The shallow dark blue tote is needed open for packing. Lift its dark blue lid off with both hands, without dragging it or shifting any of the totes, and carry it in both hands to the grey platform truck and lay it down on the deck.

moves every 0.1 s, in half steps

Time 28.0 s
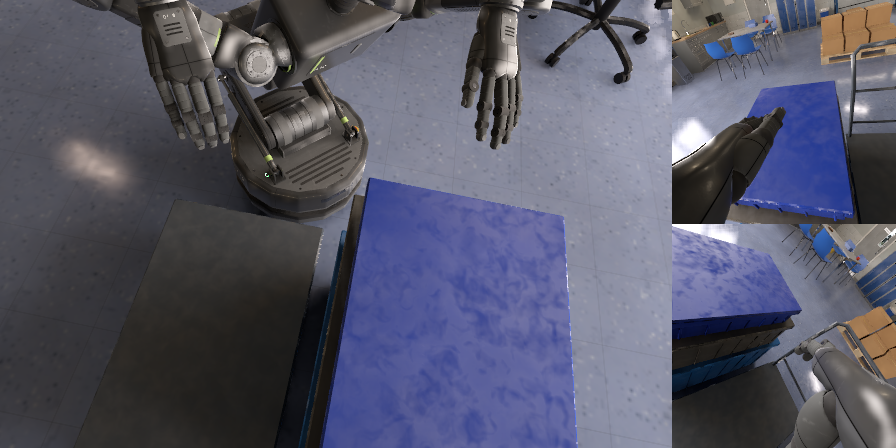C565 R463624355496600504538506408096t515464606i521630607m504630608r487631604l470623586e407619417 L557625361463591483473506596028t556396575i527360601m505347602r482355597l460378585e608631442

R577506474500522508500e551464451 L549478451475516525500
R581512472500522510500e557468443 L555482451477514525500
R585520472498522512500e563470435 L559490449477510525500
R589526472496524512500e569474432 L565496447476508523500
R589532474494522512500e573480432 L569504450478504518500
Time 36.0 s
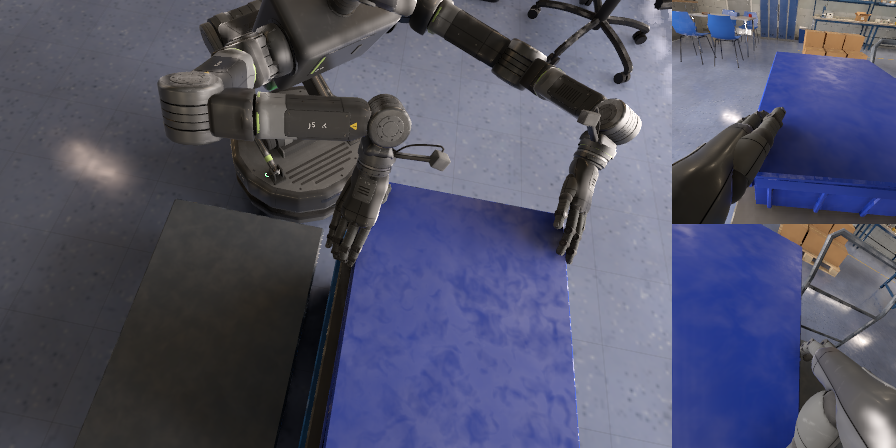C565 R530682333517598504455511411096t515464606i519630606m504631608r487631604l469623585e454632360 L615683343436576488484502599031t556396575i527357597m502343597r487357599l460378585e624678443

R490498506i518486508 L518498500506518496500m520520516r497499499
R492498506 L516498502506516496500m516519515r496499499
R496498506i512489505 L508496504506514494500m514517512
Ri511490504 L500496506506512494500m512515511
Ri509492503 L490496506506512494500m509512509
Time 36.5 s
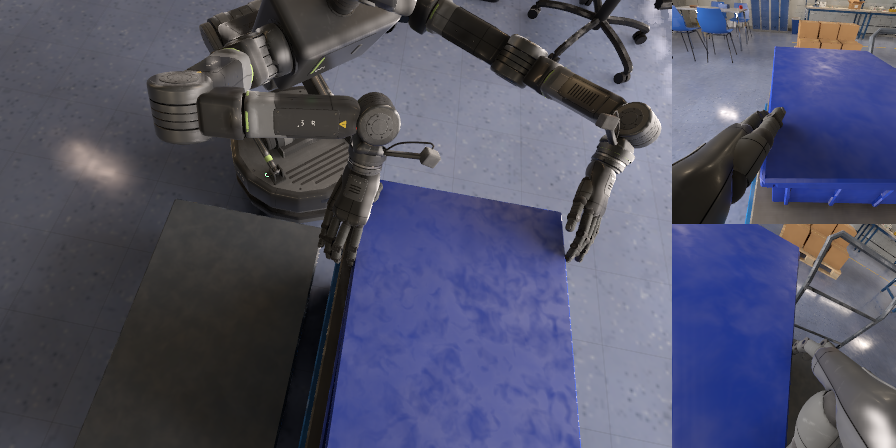C565 R527682334517599503457510410096t515464606i529625610m504631608r487631604l469624585e451633360 L621682343438578494489499599025t556396575i528357597m516355608r483355598l460378585e619670437

R512498504i507494503 L484496506506512494500m507511508
R516498504i506494503 L476496507508514494500m505511508
R520498504i506495503 L470494507508516494500m504510507
R524498503i506495503 L462496507508518494500m504509507
R526498503i506495503 L456498507508520494500m505509507
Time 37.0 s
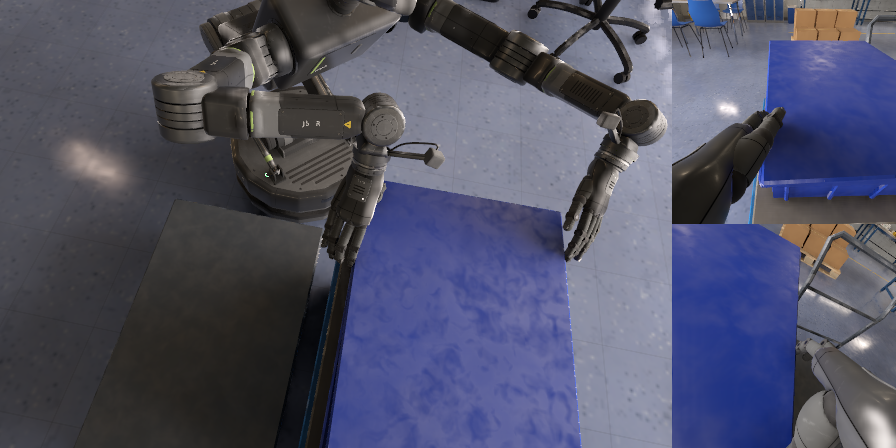C565 R529682333516599503457510410096t515464606i524628608m504631608r487631604l469624585e453632360 L621680343441581499492495600027t556396575i527357597m510352607r483355598l460378585e616665434

R528496505i507494503 L452500507508520496500m505507506
R526496505 L450500505508520498500m507507507
R526496505i512491506 L452504507508520500500m511508508
R522494506i513490507 L456504507506520500500m513511512
R520494506i514489508 L462506509m517513514
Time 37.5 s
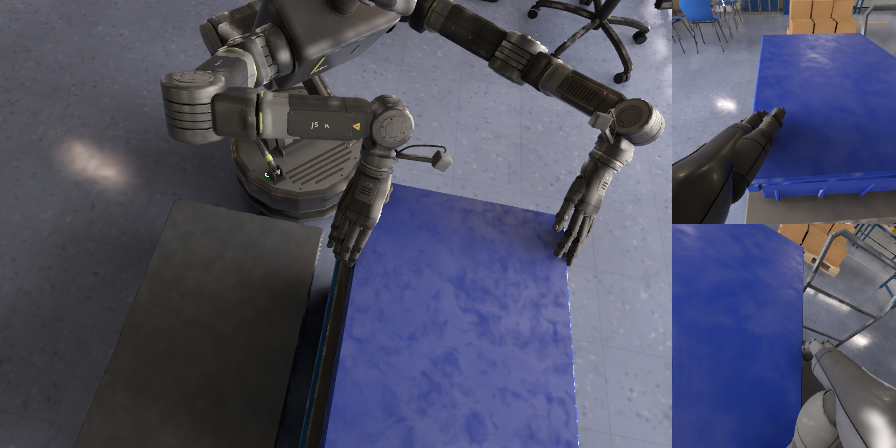C565 R532682333517598504455511412096t515464606i515633604m503631608r487631604l469624585e456632360 L616679343444583504494491599031t556396575i527357597m492343595r482355598l460378585e615665433

Ri515488509 L466506509m521513516r500500499
Ri516487509 Lm523514516
Ri517486510 Lm525514517
Ri517485510 Lm526517519r501500501
Ri518484510 Lm527517519r501499500
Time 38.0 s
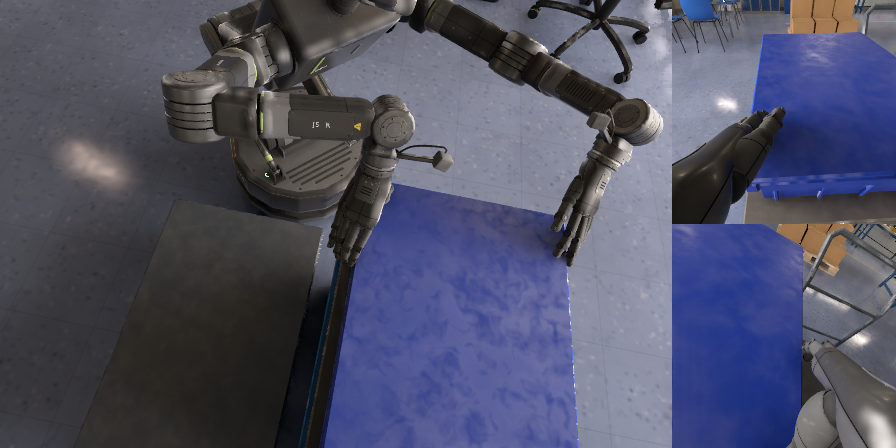C565 R532682333517598504454511412096t515464606i515633604m503631608r487631604l469624585e456632360 L615679343444583504494491599032t556396575i527357597m492341594r481355597l460378585e615665433

Ri519484510 Lm528520520r501500500
Ri519483511 Lm530520520r501500499
R516492508i520483511 L468502509m531522521r501500499
R516488508i521482511 L468498509m532523521r501500500
R518482508 L468492511m534524522
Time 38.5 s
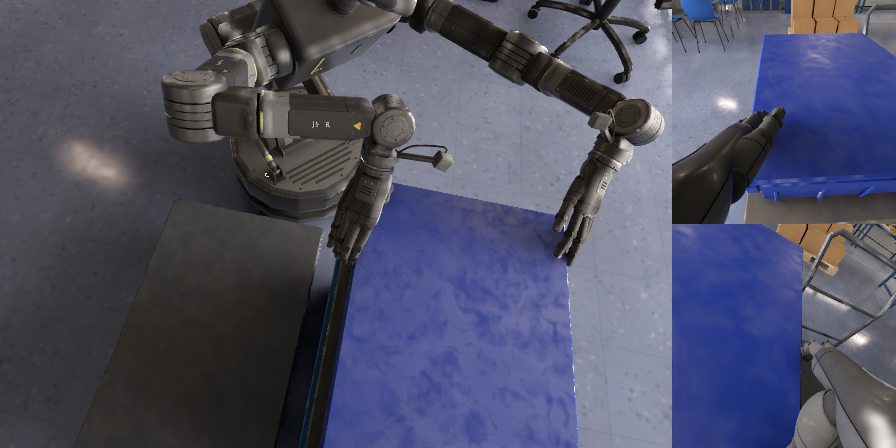C565 R532682333517598504454511412096t515464606i515631606m503630608r487631604l469624585e456631360 L616679343444583504493491599031t556396575i527357597m491343596r482356598l460378585e615664433

R518478508i522482510e508502498 L468488511502522502500m534524521
R518476508494484500500 L468484513498522502500m534525521
R516478508492484500500 L466482511494522502500m535525521
R516474508490484500500 L466478511492522502500m536525521
R516472508490486502500 L466474511492522502500r503498498
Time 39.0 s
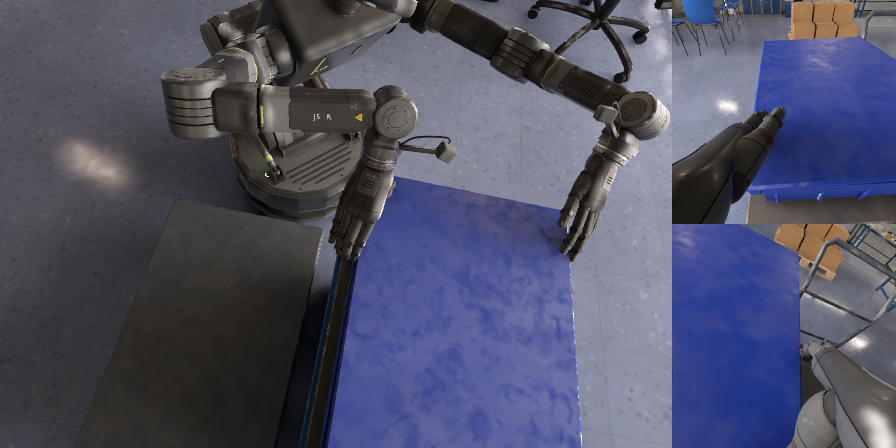C565 R532677333517599500454508411096t515463606i515628608m503630608r487631604l469624585e456630361 L616675343443582502493493599029t556396575i527357597m487348601r479359601l460378585e615663434

R516468508 L464468509492522502500m537524520r503497498
R516464506492484502500t501501501 L464466509r503497497
R516466506i522486507 L464468509r503497497
R516472506i523487506 L464472509r505495495
R516482508 L464482509m540521517r503496497
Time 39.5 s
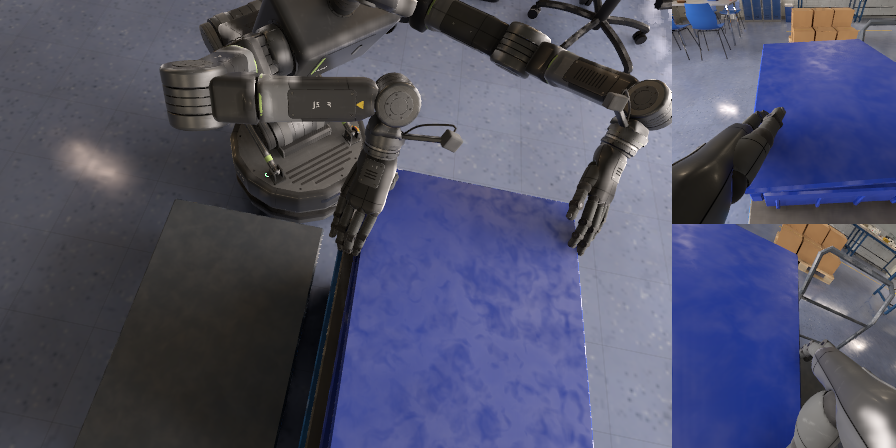C565 R532671333516599499455507411096t515463605i515628608m503630608r487631604l469624585e456627363 L616669343443582501493494600028t556396575i527357597m485350603r476359602l460378585e614659433

Rt500501502 Lm540520517r503496496
Ri523488506 Lm540520516r503495495
hold
Rt500501501i523489506 Lr503496495
R510492504 L460492507494522500500m541518515r504497496
R502492500492486500500i523489506 L452486503m541517514r504497497
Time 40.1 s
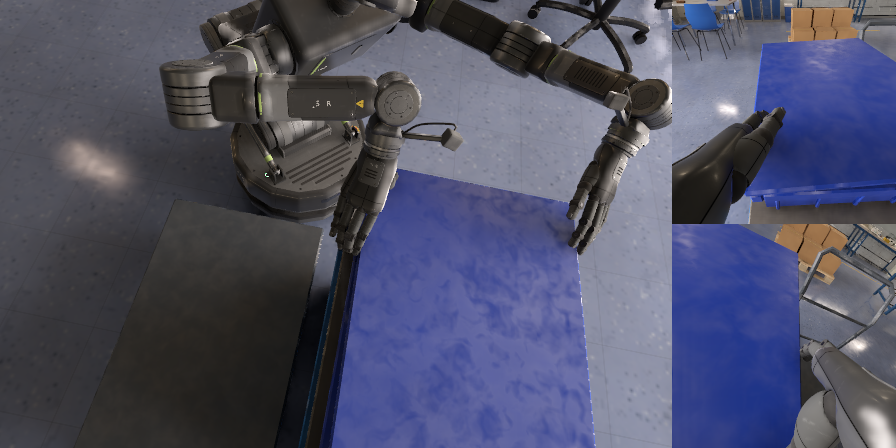C565 R532671333516599500455507411096t515463606i515628607m503631608r487631604l469624585e456627363 L616668343443582501493495600027t556396575i527357597m483352604r474358600l460378585e613658433

R482490494492486496500t501501501 L434478499496522496500m542516513r505497498
R460486489492486494500i523489505 L410468494496522494500m542515513
R438484487492486494500e428528502 L386462491496520492500r505499499e476490485
R422484486492486494500e416538504 L370462489496520492500m542514512e474488483
R414486490492486494500i523489505 L362462493496522492500m542514512
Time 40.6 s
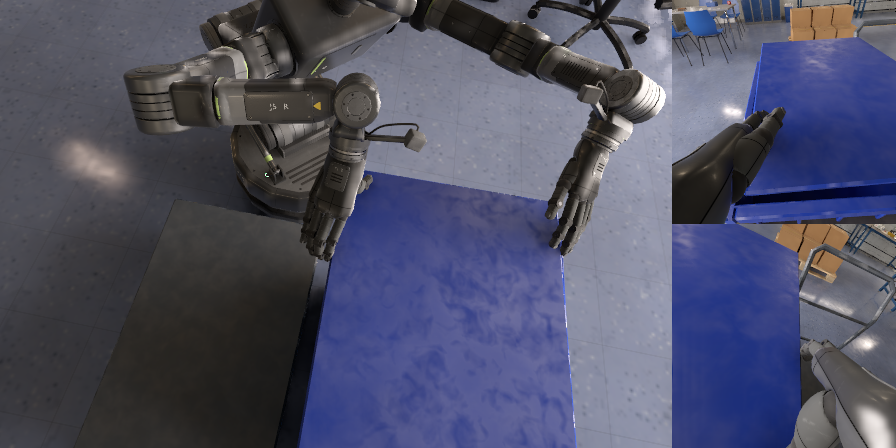C565 R520669330522598499456509411096t515463606i515629607m503631608r487631604l469624585e440633364 L603663340447585500493495600027t556396575i527357597m483351603r474356598l460378585e612657432

R410486494490486494500 L358468497496522494500m542513512
R408488500490486496500i523490506 L356472503496522494500
R406492504490488498500i525490506 L356478507496522494500m543513512
R406494506492488498500 L356484509
R406496510492486500500i523490506 L356490513498522498500
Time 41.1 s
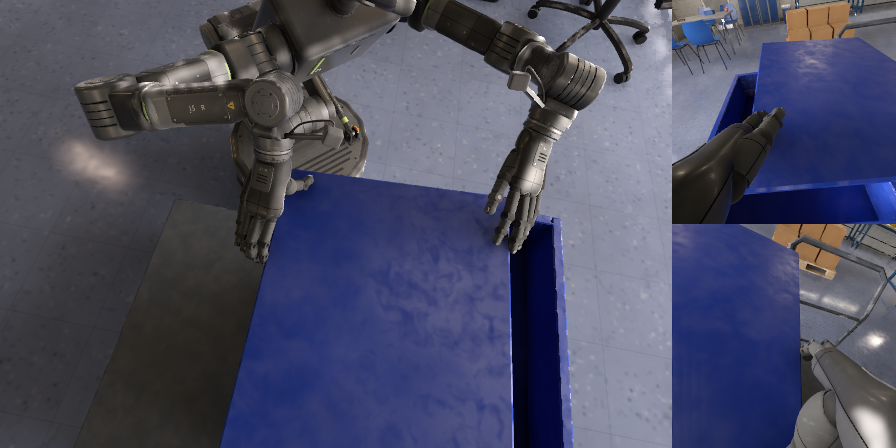C565 R493668327528596497456510411096t515463606i515629607m503631608r487631604l469624585e416647371 L575657338453588499493497600028t556396575i527357597m483349601r474356597l460378585e608656429

R406498512490486500500 L356496515498522498500e459496473
R404502516i525489506 L354500519498522496500
R406504518490488502500 L358504521m543514513
R406508520 L358508523e453494475
R412510522 L365514525498524500500e458480481
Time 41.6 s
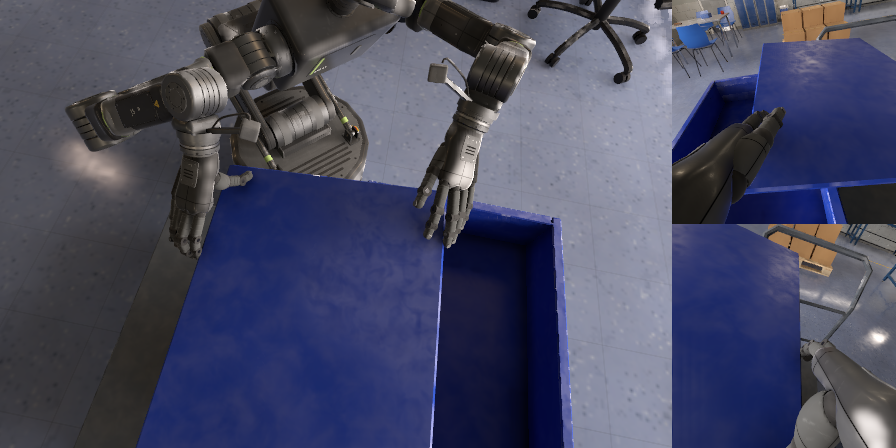C565 R465670330531595497456511411096t515463606i515630607m503631608r487631604l469624585e401670380 L547657340455589498492498600028t556396575i527357597m483349601r473356597l460378585e601653425

R420512522t501502501 L375516527m543514513e462468489
R427514524e479570538 L381520527m544514514r505500501e460466489
R429518524492488506500e477562549 L381526527500524502500e458460491
R425526526e477562557 L379536529e454462489
R425532528490488506500t500501502e479562564 L379540533500524502500e448464487
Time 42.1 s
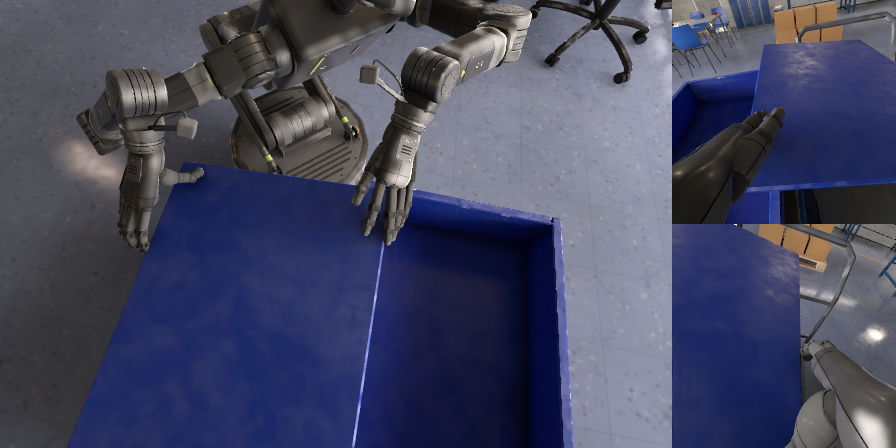C565 R442676334532595496455512411096t516464606i515630607m503631608r487631604l469624585e395687391 L523663343455589498493499600029t556396575i527357597m482348599r472355596l460378585e594641426

R423544532492488508500t499501502e478560581 L379554535502524502500m545515515e446488479
R427550532492488510500e476550597 L381564535502524502500e445512473
R433556532492488510500e474536613 L387570535502524504500e451528467
R441562531492488510500e477526625 L395578536
R447570531e485516628 L403588538502524504500m545515515e461554463
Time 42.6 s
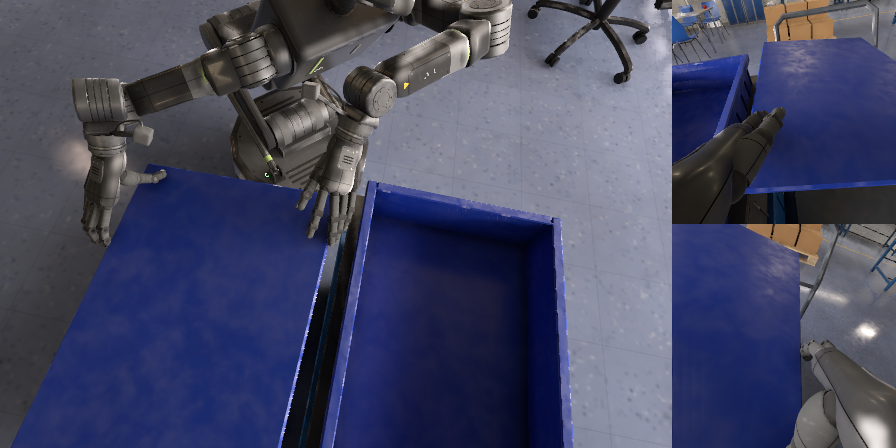C565 R419690341530595496453511413096t515464606i515630606m503631608r487631604l469624585e389698415 L501678348454589501495497600029t556396575i527357597m481348599r472355596l460378585e584639422

R453574533492486510500i525489505e499526616 L409592540500526504500m545516515
R463582533492488510500e512542602 L417600540502526504500
R473586533492488510500 L425604540502524504500e475592463
R481592532 L431608542502524506500r505500501e485628460
R489596530492486508500 L437610541502524506500e487650466
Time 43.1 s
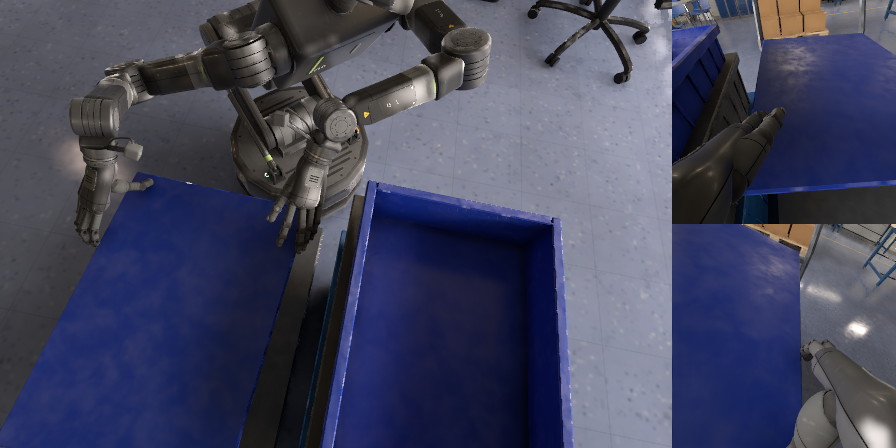C565 R403714350526597496450510414096t515464606i515630606m503631608r487631604l469624585e392706440 L485705355452588504498494600028t556396575i527357597m481349600r472356597l460378585e579655415

R495596530492486508500 L443610541502524506500m546515515e486652478
R501598530492486510500i525489506 L447610545e484650490
R505600530t500501501 L453612547500524506500e482644502
R511598528494484508500 L459608545500524506500m546515515e480640516
R513598530i525488507 L461606547m546516515e479642530
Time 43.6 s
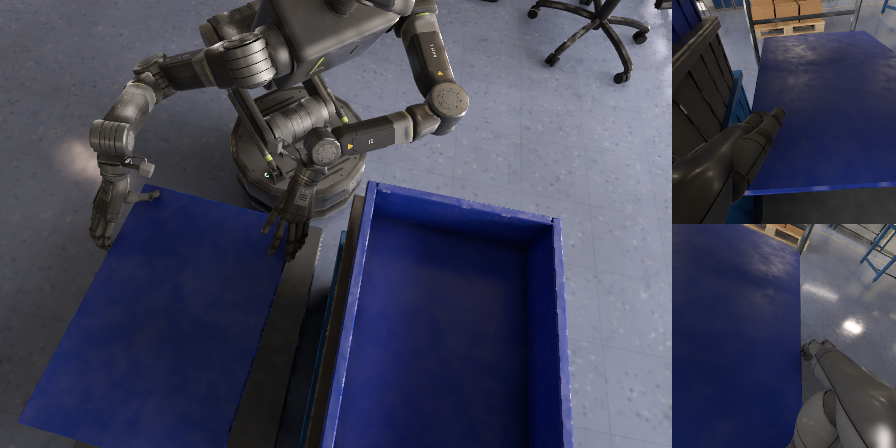C565 R398741358522598497449509415096t516464606i515630606m503631608r487631604l469624585e402717456 L480734361450586506499492600029t556396575i527357597m481348600r472356597l460378585e578691414

R517602528494484506500 L465608549500524504500m546515515e477640543
R521602528492484506500t499501500 L467606549500524506500m546515515e477626549
R525598527492484506500 L469602549500522506500m546516515e479606552
R527598527494484506500 L471600551e477596557
R527600527494482506500 L473600551498522506500e475590563
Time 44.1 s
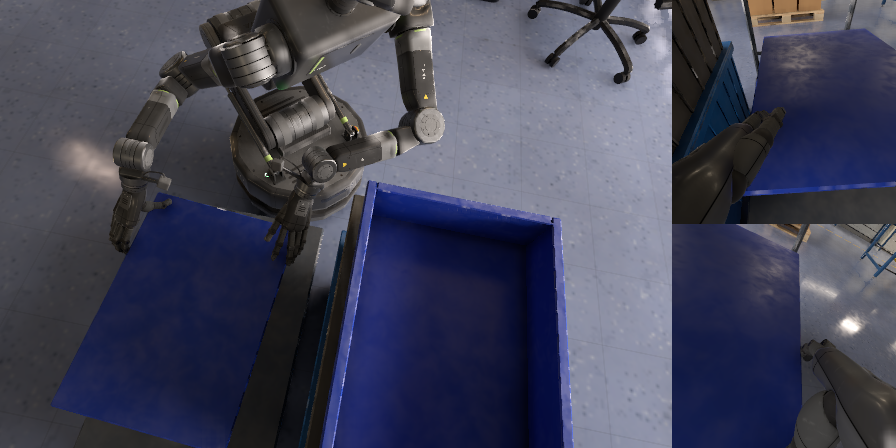C565 R397767366519598498448508415096t515463605i515630606m503631608r487631604l469624585e414726466 L479762369449585508499490599028t556396575i527357597m481349600r472356597l460378585e574722428

R529600525 L475598551498522506500e477576563
R531600527 L475598551498522506500e479558554
R533600527492482504500t499502501 L475596551m546516514e477554557
R535600527494482506500t499502502 L475596551496520506500
R535600525 L475594551r505499500
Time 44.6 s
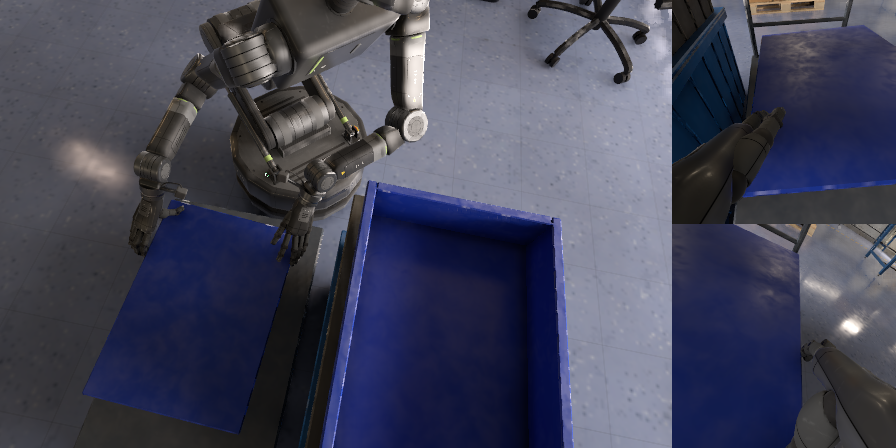C565 R398793374517598498450507414096t515464606i515630606m503631608r487631604l469624585e425732471 L481790379448585509498488599028t556396575i527357597m481350601r472357598l460378585e570741446

R533602525494482504500 L475592549496518506500
R529604523 L473590547e471526539
R524600521494482502500 L473588543m546516514r505499499e465520533
R522590516 L473578537494518506500e466510517
R520572510494484504500 L471558527m546516514r505499499e472500497
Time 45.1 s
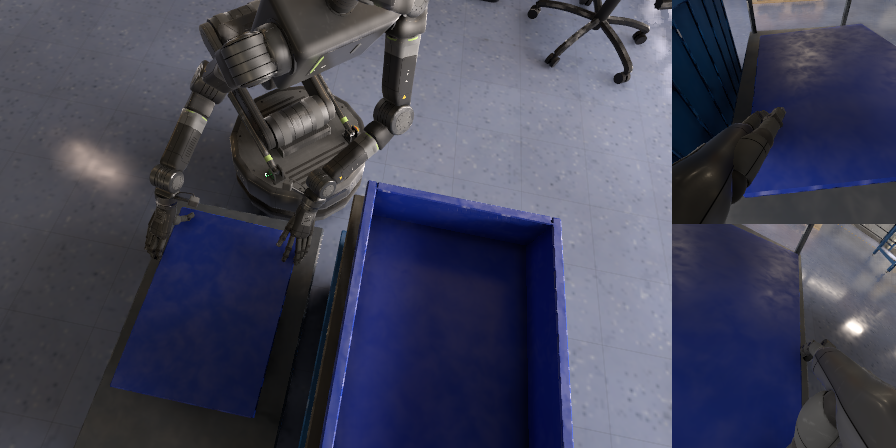C565 R399818381517598499452508413096t515463606i515629607m503631608r487631604l469624585e429736469 L483816388447584509497488599027t556396575i527357597m481351602r472357598l460378585e563749459

R518550504t500502502 L468536515m546514513r505498499e478494484
R518530500 L468516509m546515514r505499500e484492478
R520516496492486502500i523489506 L470498505m546513513e491490476
Ri523489506 Lr505498498e497490476
Lm546512511r505497498
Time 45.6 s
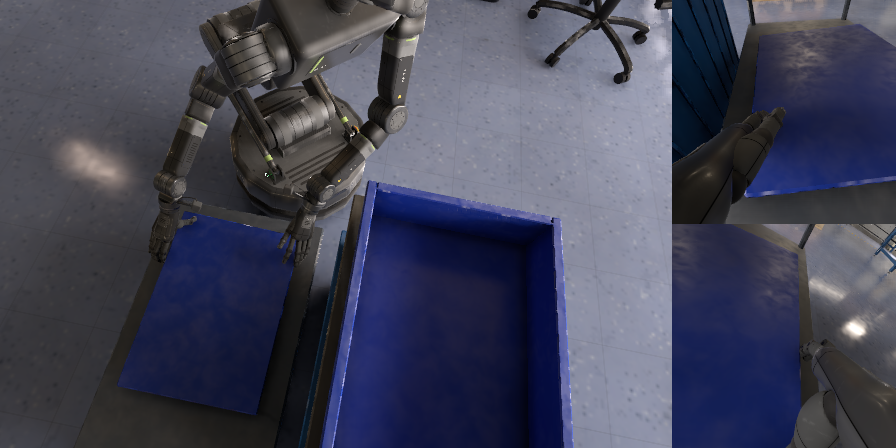C565 R398826382517599499453507412096t516463606i516629607m503630608r487631604l469624585e428737466 L483824390447584509497488599027t556396575i527357597m481351603r472358599l460378585e560750460

L470484505r505498499
Lr505498499
Ri523489505 Lm546511510r505498499
R524502495 L470486503
R524508495t498502501 L470488503m547510509
R524512495 L468488503
R522512494t497502502 L468488503m547509508
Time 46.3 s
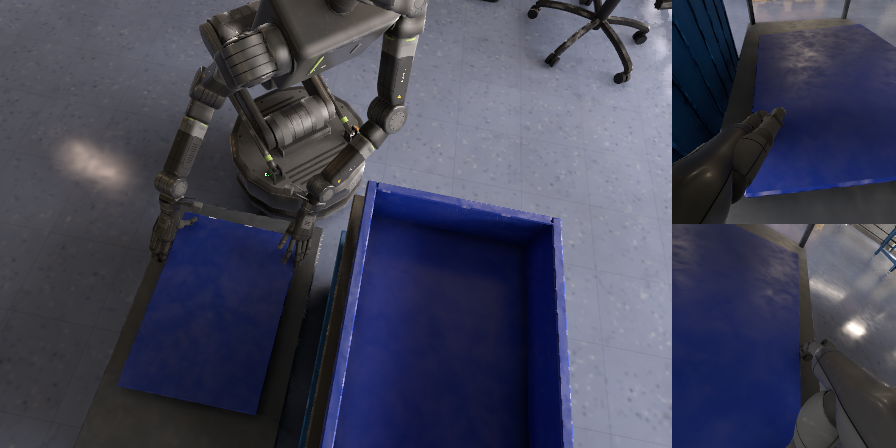C565 R399827382517599499453507412096t516463605i516629607m503630608r487631604l469624585e429737465 L483825390447584509497488599027t556396575i527357597m481351603r472356598l460378585e559750460

R522510494i523490505
R524510495 L470488505m547509508
R524508495 L470488505
R522510496 L470488505m547509509
R522510494 L468488503
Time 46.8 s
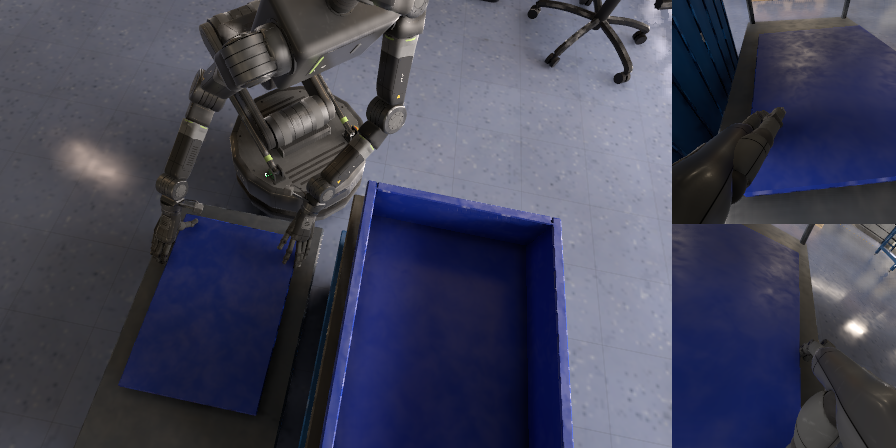C565 R399831382517599499453507412096t516463606i516629606m503630608r487631604l469624585e428738464 L483826390447584509497488599028t556396575i527357597m481350601r472356597l460378585e559750460

R522510494t496502501 L470488503m547509509
R524510493 L470488503
R524508493i523491505 L470490503
R522508494i523491506 L470494505
R522508496t496502502 L470496505
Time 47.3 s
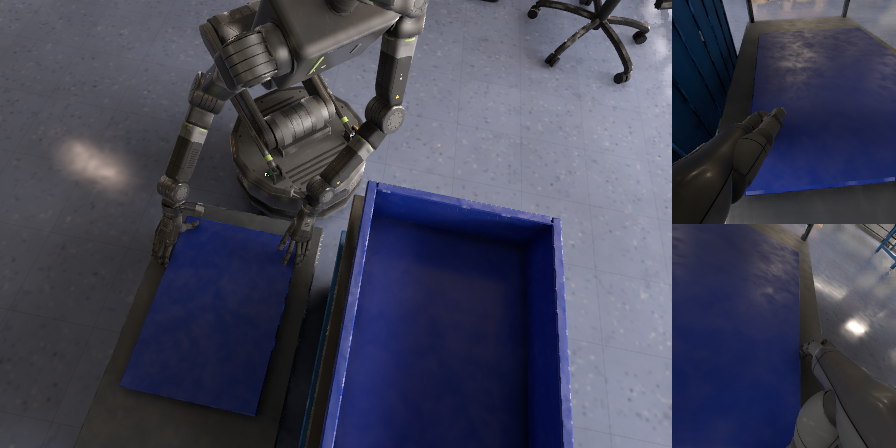C565 R399834382517599499452507412096t515463606i516630607m503630608r487631604l469624585e428739462 L482828390447584509498488599028t556396575i527357597m482349600r472356597l460378585e558750460

R524508495 L472496505
R524508495 L470496503
R524510493 L470496503m546510510
R500498500500500500500i523490504 L500498500500500500500
Rt495502501m500499502
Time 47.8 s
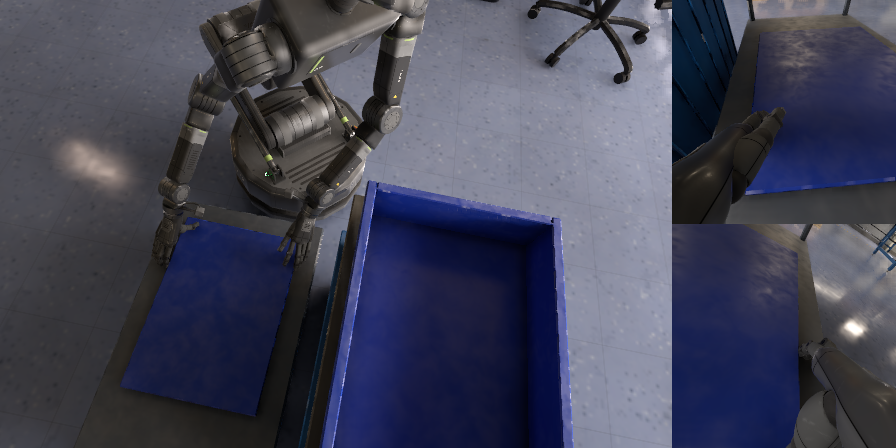C565 R398835382516599498450506413096t516463606i522629608m505632606r487631604l469624585e428740461 L483830390447584508495488599028t556396575i527357597m488349603r475355598l460378585e555750461

Ri519491503 Lr506499499
Ri516493502m498497503 Lr503501501
Ri515493503 Lm528509504r504501500
Ri514494502 L478486502m527508503r502500500
Ri514494502m497497502
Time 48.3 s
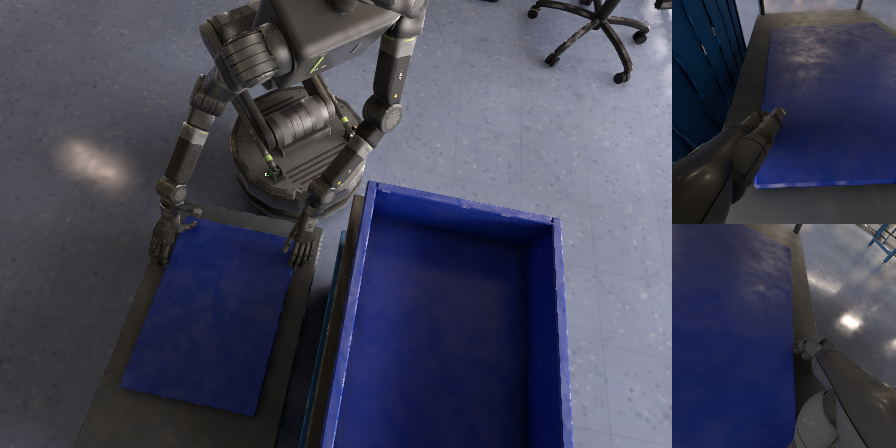C565 R396835383517599499448507415096t515464606i527628609m506632608r487631604l469624585e429740461 L485831390448585507492486599028t556396575i527357597m505349604r482355597l460378585e556750462

R518500498i513495502 L482486502m525507502
R512500500498488500500t497502502 L490484502
R504498500500488500500i512495502m497497503 L500482502498514502500
R498498502502490498500i511495501m496497502 L508482500500512502500m521508504
R494498502i510496501 L514484500502512502500m518507502
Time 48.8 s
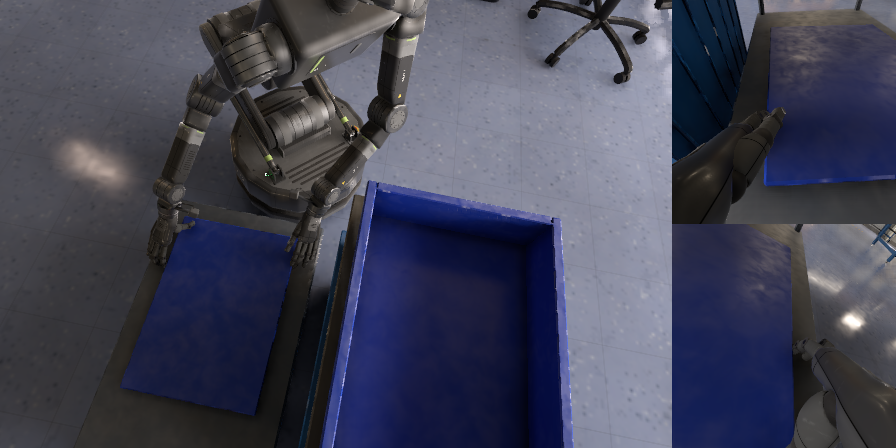C565 R394834383517598500449509414096t515464606i529627609m505631608r487631604l469624585e427739460 L488829390447584509493485599027t556396575i528357597m517352606r482355597l460378585e560750461

R490498502502492498500i508497500m496497502 L520484500502510500500i499500500m514505501
R486498504504494498500t496502501i505499500m496497502 L524486499502508500500m510503500
R484498504t500501500i500501499 L528490501504506500500i497500500m497496498
R486498504504498498500t503499499i494503499 L528492499i497500500m488495497
R488494504504498498500t503498499i490504499 L520486500502502500500m487495497
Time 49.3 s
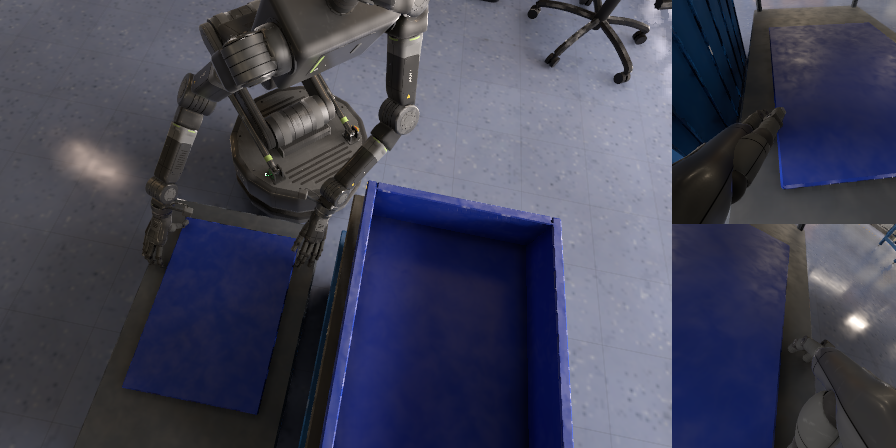C565 R391834383518598503452511413096t514465607i531627608m502629609r487631604l469624585e422736458 L494827390447584514497482598028t556396575i529357597m514350605r482355597l460378585e568748459

R490482504i491503499 L516478500i497499500m491496497e528494495
R492460506i492502499m500499501 L512458502m493498498e534494499
R494434508m502501499 L508436506e540494505
R498414516m502502498 L504414514m497500499e542494513
R505402524m502502499 L502402522e542496515
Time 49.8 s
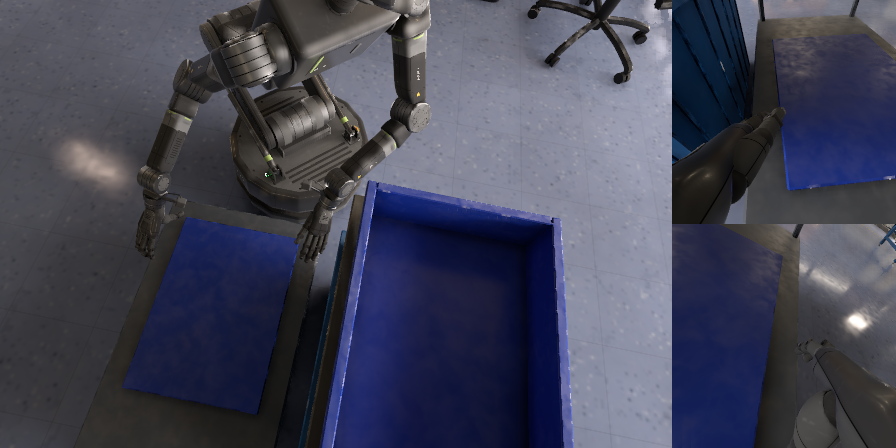C565 R389820386518598504453512413096t515464607i521630607m503629608r487631604l469624585e419731465 L496812392447584514497482598030t556396575i527356597m504347602r482355597l460378585e577747460

R507400532e483438562 L503400532e540496517
R509408536m501501500e467420557 L503410536e536496515
R509428532e463420541 L503426532e526496511
R508452522e473442525 L501452524e516498508
Re484468510 L500476514
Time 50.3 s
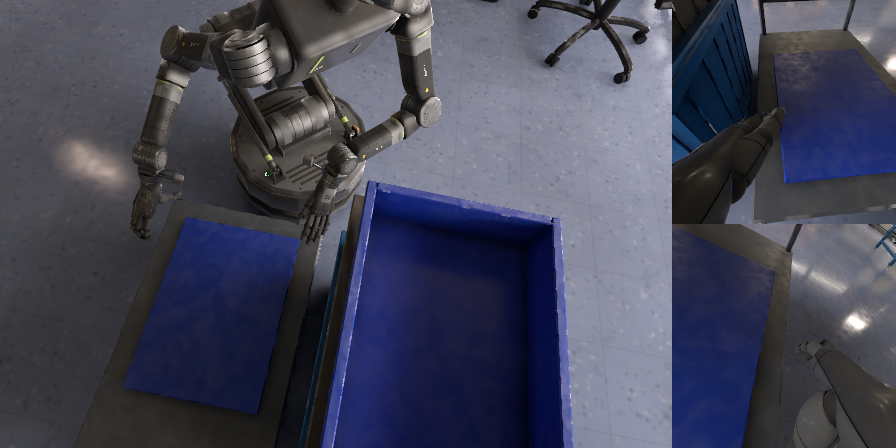C565 R391802393518598504453512413096t515464607i521630607m504630608r487631604l469624585e414715478 L497794399447584514497482598030t556396575i527356597m504347602r482355597l460378585e585747464

R502492504
hold
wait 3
L500498500
L502498498
hold
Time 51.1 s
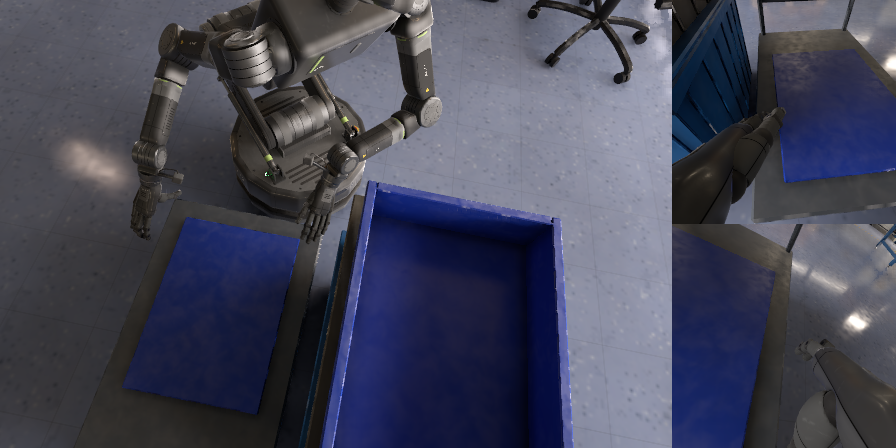C565 R391802393519598504453512413096t515464607i521630607m504630608r487631604l469624585e413713478 L497794399447584514498482598030t556396575i527356597m504347602r482355597l460378585e585746464

hold
L500498500
hold
hold
hold
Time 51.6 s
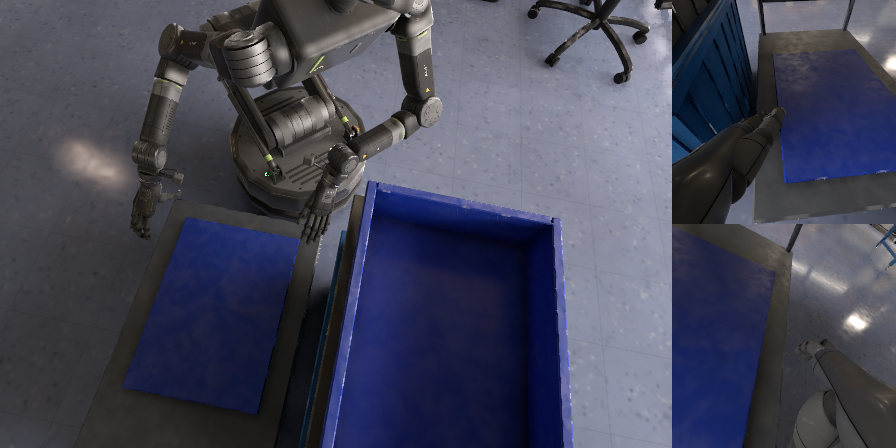C565 R391802393519598504453512413096t515464607i521630607m504630608r487631604l469624585e413713478 L497794399447584514498482598030t556396575i527356597m504347602r482355597l460378585e585746464

hold
hold
hold
hold
hold
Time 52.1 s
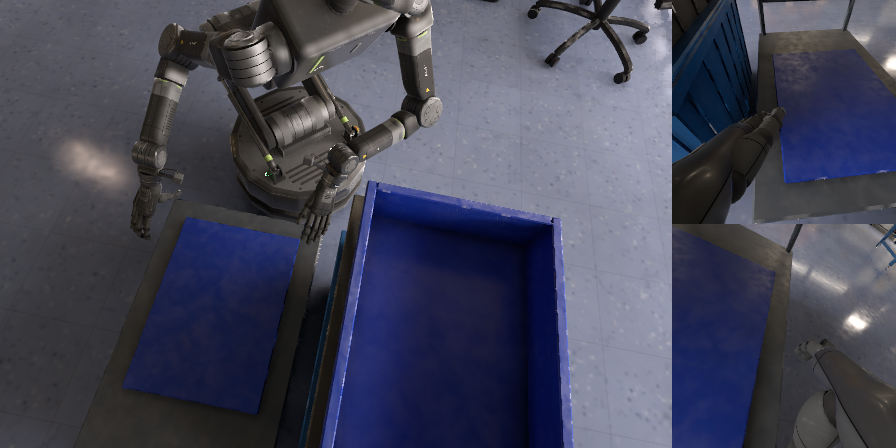C565 R391802393519598504453512413096t515464607i521630607m504630608r487631604l469624585e413713478 L497794399447584514498482598030t556396575i527356597m504347602r482355597l460378585e585746464

done
